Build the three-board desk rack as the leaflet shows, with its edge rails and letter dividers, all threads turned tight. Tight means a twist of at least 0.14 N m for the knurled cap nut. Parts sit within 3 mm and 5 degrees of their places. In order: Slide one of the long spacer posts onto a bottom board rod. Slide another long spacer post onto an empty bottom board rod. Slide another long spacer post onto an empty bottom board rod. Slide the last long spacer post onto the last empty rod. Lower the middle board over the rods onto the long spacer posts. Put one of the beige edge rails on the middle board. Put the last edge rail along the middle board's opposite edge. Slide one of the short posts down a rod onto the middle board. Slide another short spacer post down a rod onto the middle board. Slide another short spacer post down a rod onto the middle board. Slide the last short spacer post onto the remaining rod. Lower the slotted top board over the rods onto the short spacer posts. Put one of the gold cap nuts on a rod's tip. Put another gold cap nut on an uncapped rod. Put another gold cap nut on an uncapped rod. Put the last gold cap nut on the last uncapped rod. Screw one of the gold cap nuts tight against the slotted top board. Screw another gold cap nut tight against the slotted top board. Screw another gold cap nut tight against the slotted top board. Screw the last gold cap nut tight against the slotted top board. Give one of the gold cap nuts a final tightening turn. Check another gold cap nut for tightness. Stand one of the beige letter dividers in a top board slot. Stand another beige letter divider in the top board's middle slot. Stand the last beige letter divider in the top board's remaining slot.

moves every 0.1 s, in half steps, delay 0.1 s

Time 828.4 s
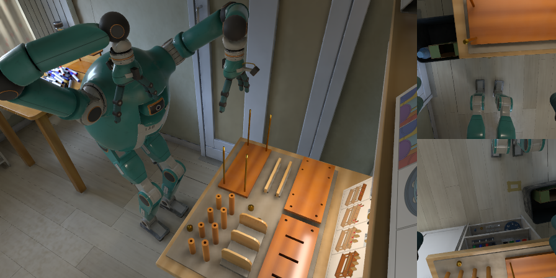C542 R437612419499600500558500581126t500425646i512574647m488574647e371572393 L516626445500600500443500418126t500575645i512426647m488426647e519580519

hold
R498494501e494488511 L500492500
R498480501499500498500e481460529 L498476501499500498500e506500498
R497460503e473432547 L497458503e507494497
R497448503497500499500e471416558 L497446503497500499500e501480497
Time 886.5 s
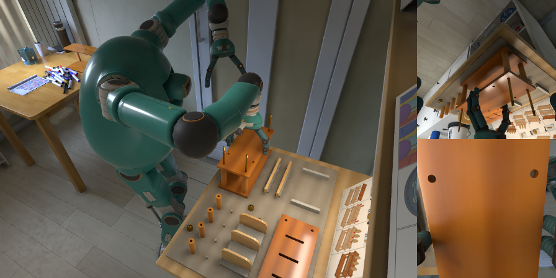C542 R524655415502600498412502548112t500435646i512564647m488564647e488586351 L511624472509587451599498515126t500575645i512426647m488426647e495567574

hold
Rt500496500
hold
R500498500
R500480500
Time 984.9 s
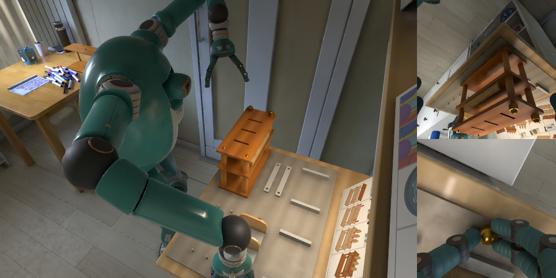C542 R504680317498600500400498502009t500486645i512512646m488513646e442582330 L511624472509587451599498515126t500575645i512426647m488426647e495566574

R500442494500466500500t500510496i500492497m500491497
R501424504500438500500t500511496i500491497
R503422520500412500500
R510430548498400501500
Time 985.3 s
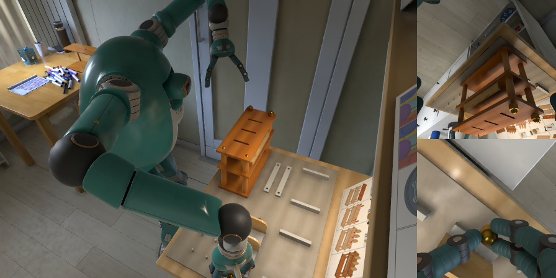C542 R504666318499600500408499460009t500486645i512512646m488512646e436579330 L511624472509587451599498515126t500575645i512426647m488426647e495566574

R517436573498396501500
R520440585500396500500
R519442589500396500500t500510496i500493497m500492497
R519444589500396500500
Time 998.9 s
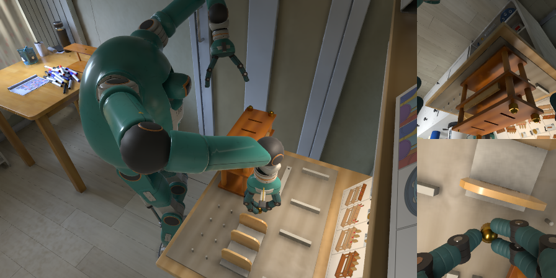C542 R528666365499600500400498502008t500487645i512512646m488512646e464580337 L511624472509587451599498515126t500575645i512426647m488426647e495566574

R488434518498404501500
R488438518498402501500t500509496i500494498m500492497e485480499
R488438518500402500500e483478500
R488438518500402500500e483478500
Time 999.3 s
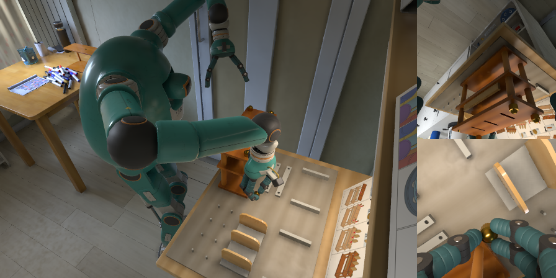C542 R525652368499600499423498436008t500487645i512512646m488512646e460576336 L511624472509587451599498515126t500575645i512426647m488426647e495566574

R487438516499404498500
R487440516500404500500
R487436516500402500500t500495503i500503502m500504502
R486440518498402501500
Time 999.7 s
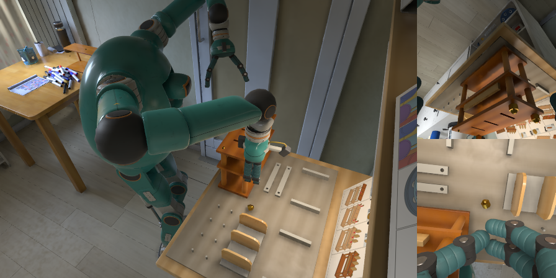C542 R522638372500600499484499401000t500494642i512507644m488506644e457573336 L511624472509587451599498515126t500575645i512426647m488426647e495566574

R486444520497404499500
R481452524499402498500
R477466528500406500500
R484482521500440500500
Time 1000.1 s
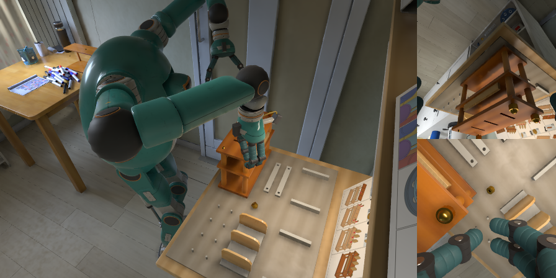C542 R518628377502600499553498415007t500487646i512511647m488511646e454571336 L511624472509587451599498515126t500575645i512426647m488426647e495566574

hold
R501500502501498502500
R500500500
hold
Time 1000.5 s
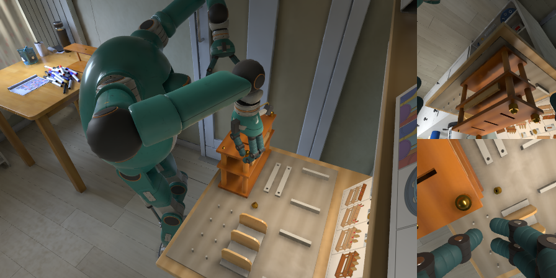C542 R517628378501600499560498420007t500487646i512511647m488511646e455571336 L511624472509587451599498515126t500575645i512426647m488426647e495566574

R500500500
Rt500499500i500501500m500501500
R514500492499512503500t500491500i500509500m500509500
R534500478496530506500t500489500i500511500m500512500
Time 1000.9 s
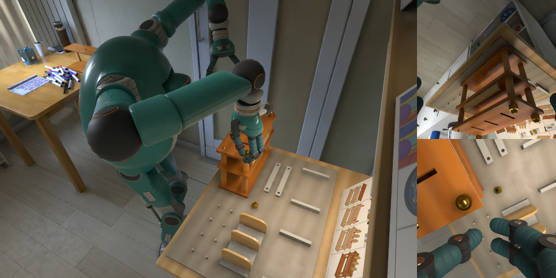C542 R518627377500600499558499418011t500485646i512513647m488513646e456571336 L511624472509587451599498515126t500575645i512426647m488426647e495566574

R543516473496548512500i500510500m500510500
R538536477499558515500
R526560484502564516500
R517580487503570518500
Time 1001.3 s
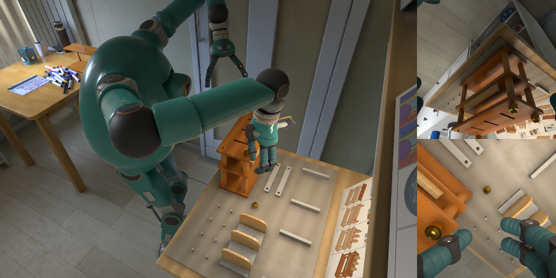C542 R526634373489599500521502402029t500476646i512523647m488523646e465573339 L511624472509587451599498515126t500575645i512426647m488426647e495566574

R512594491503576518500e533526507
R510598492505576518500e528528506
R510596492505574518500
R509596490505576518500
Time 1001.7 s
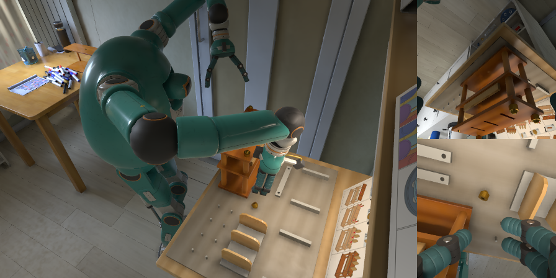C542 R528655371478597512465503406030t500476646i512523647m488523646e471580340 L511624472510587451599497515126t500575645i512426647m488426647e495566574

R507590491505568518500
R506570493505554513500
R503542497503534507500
R502516499501514502500
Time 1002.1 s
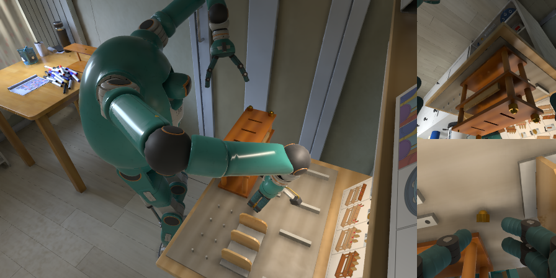C542 R529670371475594524431500428030t500476646i512523647m488523646e475588341 L511624472509587451599498515126t500575645i512426647m488426647e495566574

R500502500
R500498500499500498500
R500500500
hold
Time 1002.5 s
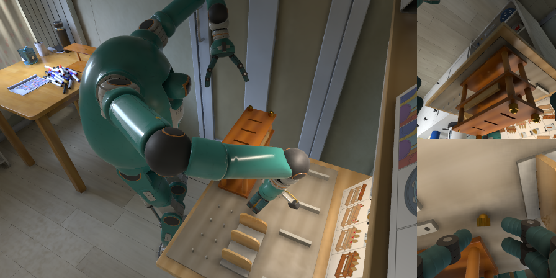C542 R529670371476594524430500429030t500476646i512523647m488523646e475588341 L511624472509587451599498515126t500575645i512426647m488426647e495566574

R498510507
R495526515
R494534517
R492532514
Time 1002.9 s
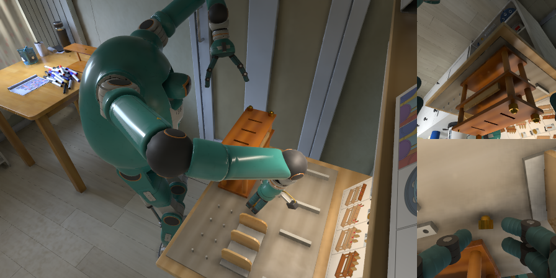C542 R528675373476594524430500429030t500476646i512523647m488523646e476589341 L511624472509587451599498515126t500575645i512426647m488426647e495566574

R493526509
R494522507
R497514503
hold
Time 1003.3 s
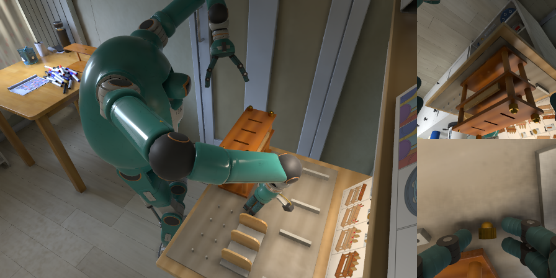C542 R527679374476594524430500429030t500476646i512523646m488523646e476591341 L511624472509587451599498515126t500575645i512426647m488426647e495566574

hold
R500500500t500505500i500496500m500495500
Ri500489500m500490500
Rt500505500m500490500
Rt500505500i500495500m500495500
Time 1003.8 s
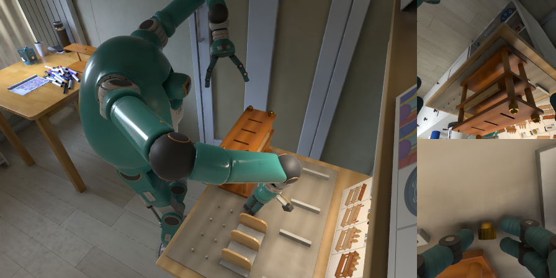C542 R527679374476594524430500429020t500480646i512518646m488517647e476591341 L511624472509587451599498515126t500575645i512426647m488426647e495566574

Rt500505500i500497500m500497500
Rt500502500
Rt500504498i500496499m500496499
R500498500t500507497i500493498m500494498
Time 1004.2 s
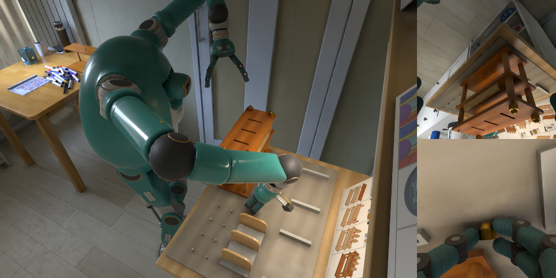C542 R527679374476594524430500429013t500484646i512514647m488513647e476591341 L511624472509587451599498515126t500575645i512426647m488426647e495566574

R500494500t500507497
R502490499499500498500e503490501
R506492498492490490500t500503499
R510498494483478479500i500497499
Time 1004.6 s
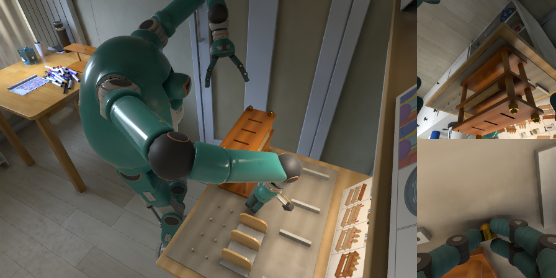C542 R527678374477595523431500428008t500487644i512511646m488511646e476589341 L511624472509587451599498515126t500575645i512426647m488426647e495566574

R513498491480472471500
R513498489480472469500
R513500489480472469500
R513500491479472467500
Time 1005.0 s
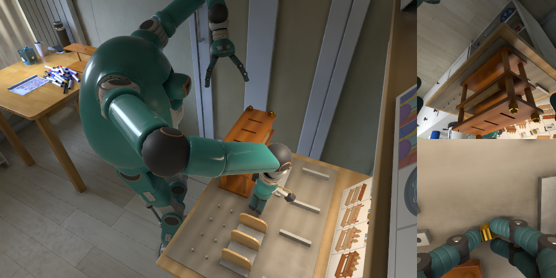C542 R531678372495600506447502415008t500486644i512511646m488511646e472586339 L511624472509587451599498515126t500575645i512426647m488426647e495566574

R513500491481470467500
R513500489483470466500
R511500489486474469500
R510500492487478473500
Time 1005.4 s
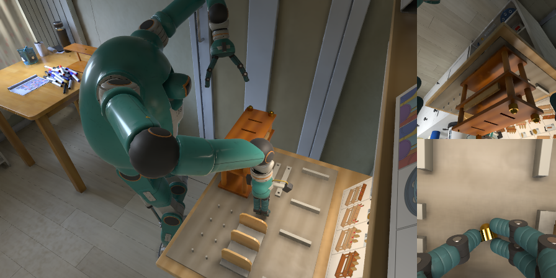C542 R534678369520598494467501406008t500486644i512511646m488511646e466585336 L511624472509587451599498515126t500575645i512426647m488426647e495566574

R507502495494486483500
R502506499
R501506497
R499506498
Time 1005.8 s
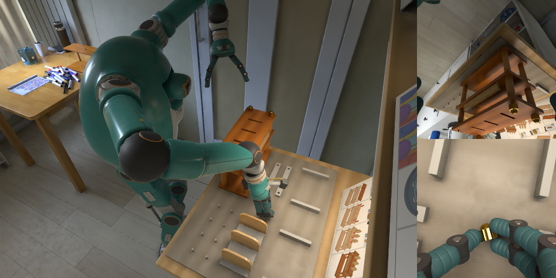C542 R536678368530595492475500403008t500486644i512511646m488511646e465585335 L511624472509587451599498515126t500575645i512426647m488426647e495566574

hold
hold
hold
R498500501499500487500
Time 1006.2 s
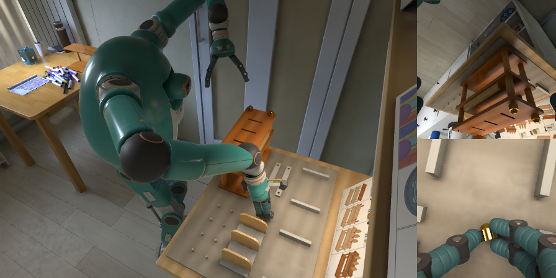C542 R536679368530595492475500403008t500486644i512511646m488511646e465585335 L511624472509587451599498515126t500575645i512426647m488426647e495566574

R496502501497500475500
R494502500499500481500
R498500501t500502499m500495498
hold
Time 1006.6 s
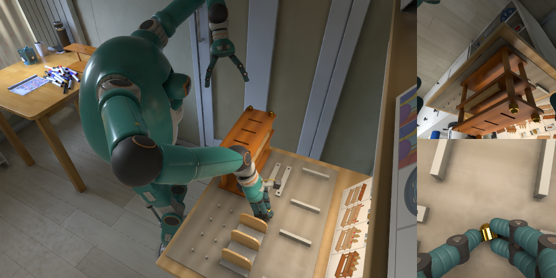C542 R535679368541591492475503403008t500486644i512511646m488511646e461586334 L511624472509587451599498515126t500575645i512426647m488426647e495566574

hold
Rt500502500m500497499
Rt500501500i500499500m500499500
Rt500499500i500501500m500501500
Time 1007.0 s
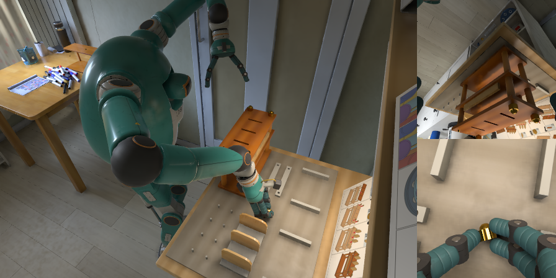C542 R536679368541591492475503403009t500485645i512511646m488510646e461586334 L511624472509587451599498515126t500575645i512426647m488426647e495566574

Rt500498499i500503500m500503500
Rt500497500i500504500m500504500
Rt500496500i500505500m500505500
Rt500494501i500509501m500511501
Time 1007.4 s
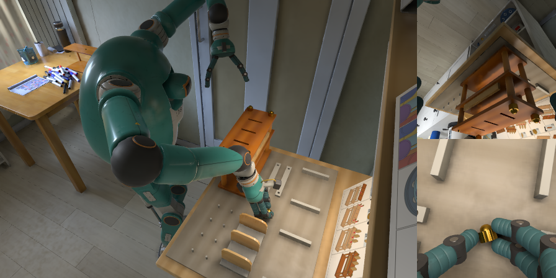C542 R536679368541591492475503403015t500482645i512514646m488514646e461586334 L511624472509587451599498515126t500575645i512426647m488426647e495566574

Rt500494501m500512501
Ri500506501m500511501
Ri500503500m500508501
Ri500502500m500506501
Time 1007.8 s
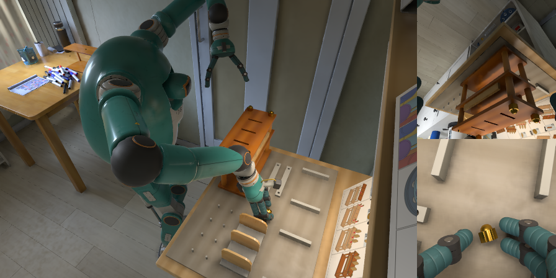C542 R536679368541591492475503403029t500477646i512522647m488523646e461586334 L511624472509587451599498515126t500575645i512426647m488426647e495566574

Rt500499500m500505501
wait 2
R499498498
R501486497500498504500m500503501
R502470499500494511500e500478504
R504464500502488521500m500497500
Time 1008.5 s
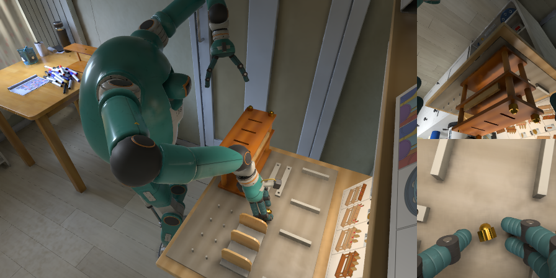C542 R535677368539592492476502403032t500476646i512523647m488527647e461584334 L511624472509587451599498515126t500575645i512426647m488426647e495566574

R504466500504486526500m500496500
R503482501503490518500
hold
R500500500501500502500
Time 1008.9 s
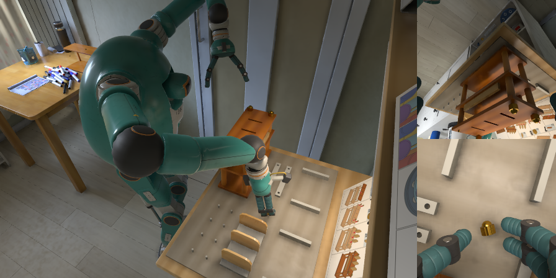C542 R536672368526596496483500401030t500476646i512523647m488524647e463581335 L511624472509587451599498515126t500575645i512426647m488426647e495566574

hold
hold
R502500499502530506500t500496500i500504500m500503500
R502502499506560510500t500495500i500505500m500505500
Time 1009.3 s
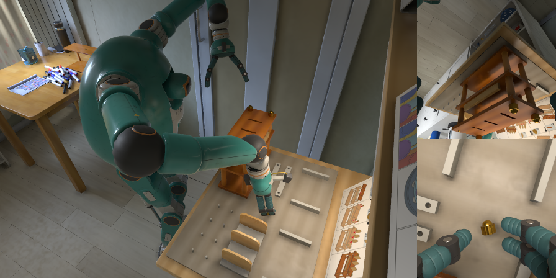C542 R536672368525597496481501402030t500476646i512523647m488523647e464582336 L511624472509587451599498515126t500575645i512426647m488426647e495566574

R504502500509574512500
R504500500509578512500e534498517
R504500500509580513500
R504500499511580511500
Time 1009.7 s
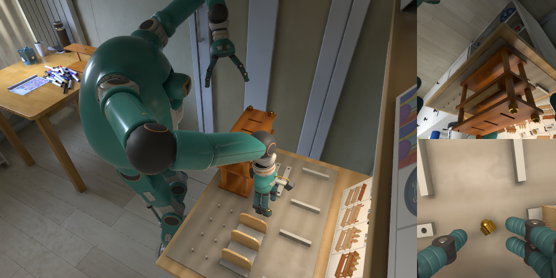C542 R536672368513599491432502427040t500471646i512528647m488528647e471582339 L511624472509587451599498515126t500575645i512426647m488426647e495567574

R503500497512580508500
R502502499514580508500
R504502499515574505500
R503500497512564504500
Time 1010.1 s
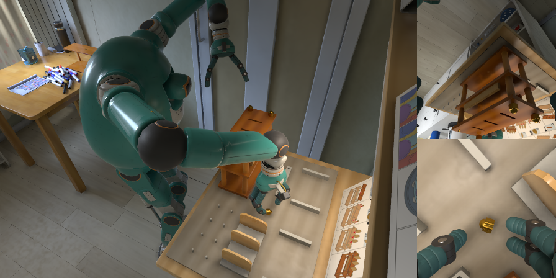C542 R536672368502600496403501478040t500471646i512528647m488528647e473583340 L511624472509587451599498515126t500575645i512426647m488426647e495566574

R501500497507538502500
R500500500e501496502
Re503494503
hold
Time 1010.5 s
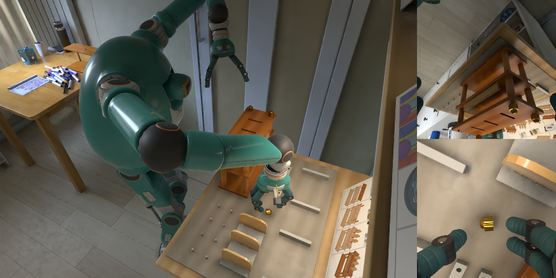C542 R537672368500600500400500501040t500471646i512528647m488528647e473583340 L511624472509587451599498515126t500575645i512426647m488426647e495566574

hold
R500466500500504500500
R500432500500510500500
R500400500500514500500
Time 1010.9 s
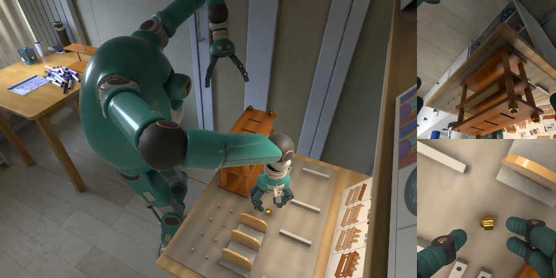C542 R537667368500600500400500503040t500471646i512528647m488528647e471580340 L511624472509587451599498515126t500575645i512426647m488426647e495566574

R496388501501516502500
R498378501501518502500
R500378500501520502500e483460506
R498382501500526500500e488462509
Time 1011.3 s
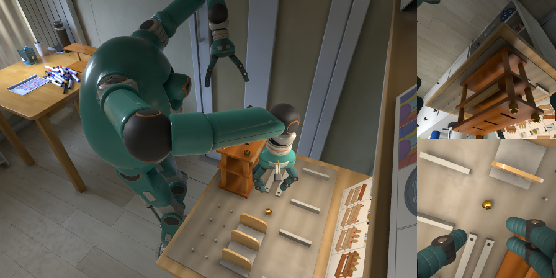C542 R536643368500600500401500515040t500471646i512528647m488528647e467573340 L511624472509587451599498515126t500575645i512426647m488426647e495566574

R498390501500536500500e493468509
R496428500501552502500e497478508
R496458500501568502500e495486504
R494484500501576502500e499492503
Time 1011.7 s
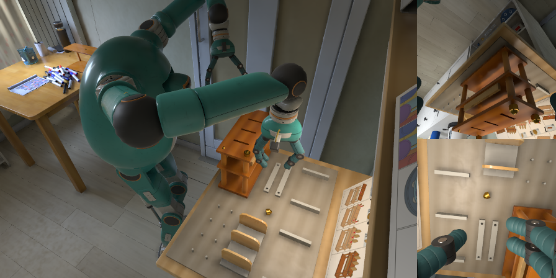C542 R535623368500600500411501546040t500471646i512528647m488528647e464567341 L511624472509587451599498515126t500575645i512426647m488426647e495566574

R494498500501576502500e496496500
R494498500501576502500
R496498500502576499500
R494502500500576500500
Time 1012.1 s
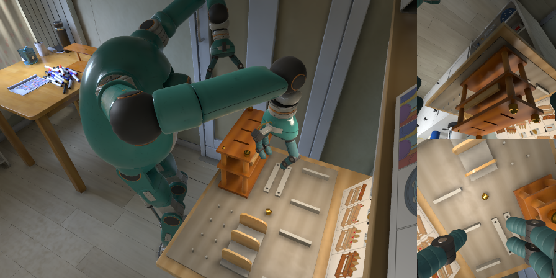C542 R534622368500600500450500586040t500471646i512528647m488528647e464567341 L511624472509587451599498515126t500575645i512426647m488426647e495566574

R494502500501576502500
R494500500501576502500e496492501
R496500500502576499500
R494500500502576499500
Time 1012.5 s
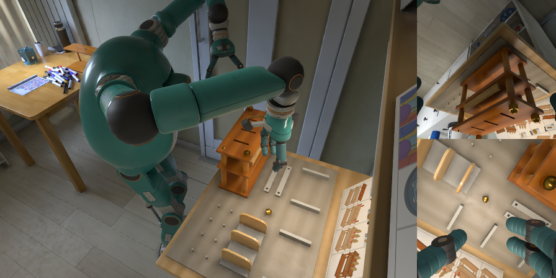C542 R533622368500600499504501600040t500471646i512528647m488528647e462566341 L511624472509587451599498515126t500575645i512426647m488426647e495567574

R494500500501578502500
R494500500501576502500
R494500502500572500500e492490501
R496500500500552500500
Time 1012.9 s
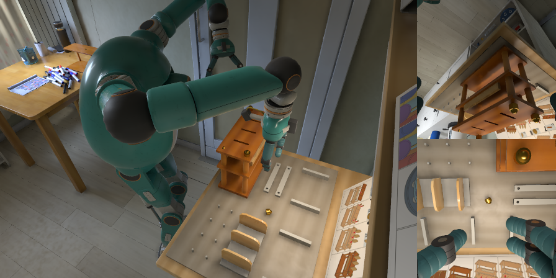C542 R532622368500600500557500582040t500471646i512528647m488528647e461565341 L511624472509587451599498515126t500575645i512426647m488426647e495566574

R498498501502530499500
R500502500503520501500
R499502498500518500500
R497500499500518500500
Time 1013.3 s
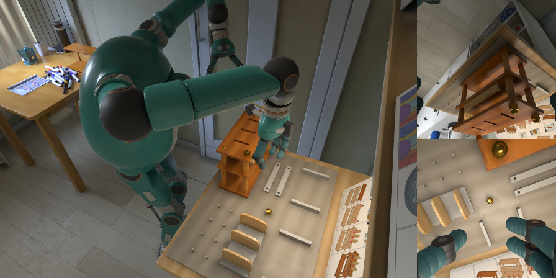C542 R531622368500600500575500567040t500471646i512528647m488528647e461564341 L511624472509587451599498515126t500575645i512426647m488426647e495566574

R498500501500516500500
R499500503500516500500
R499502503500516500500e499468513
R500502504501516502500e496440529
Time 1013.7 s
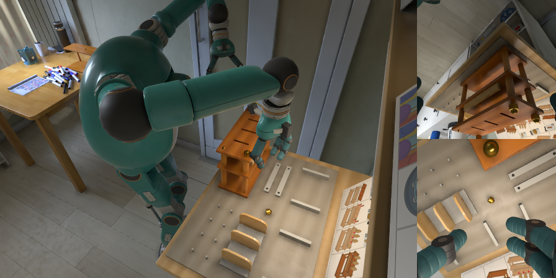C542 R531622368500600500582500557040t500471646i512528647m488528647e460562342 L511624472509587451599498515126t500575645i512426647m488426647e495566574

R499498503500518500500e494428541 Le497496499
R499500498500518500500e495436543
R500502494500516500500e500454534
R500498496500512500500
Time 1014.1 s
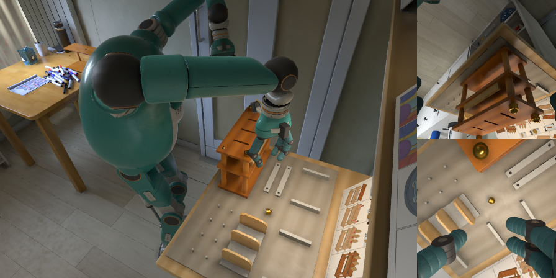C542 R531622368500600500589500546040t500471646i512528647m488528647e459549350 L511624472509587451599498515126t500575645i512426647m488426647e495566574

R499500498
R499500498
hold
hold
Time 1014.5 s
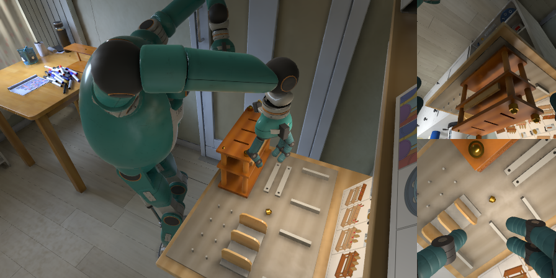C542 R531622368500600500591500542040t500471646i512528647m488528647e459548350 L511624472509587451599498515126t500575645i512426647m488426647e495566574

hold
R502518499500474500500e504518488
R504534500500448500500e509542473
R504546500500432500500e512556465
R506546498499426498500e510558464
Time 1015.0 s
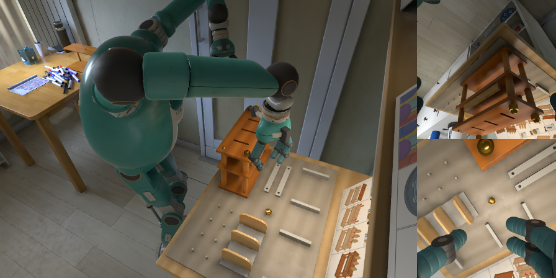C542 R531627368499600500577501563040t500471646i512528647m488528647e461556346 L511624472509587451599498515126t500575645i512426647m488426647e495566574

R504544499499424498500e510546475
R504550500499424498500
R507546502499424498500
R506546500499424498500
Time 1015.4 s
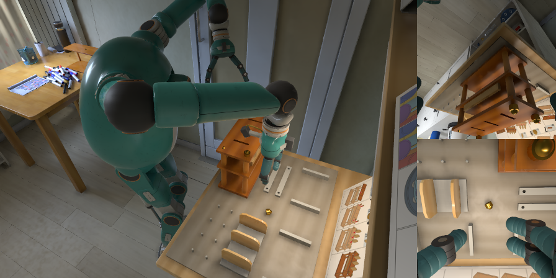C542 R532637368500600500531500595040t500471646i512528647m488528647e464563343 L511624472509587451599498515126t500575645i512426647m488426647e496566574

R504550500499424498500
R504550500499424498500
R504548500500422500500
R506548500500422500500
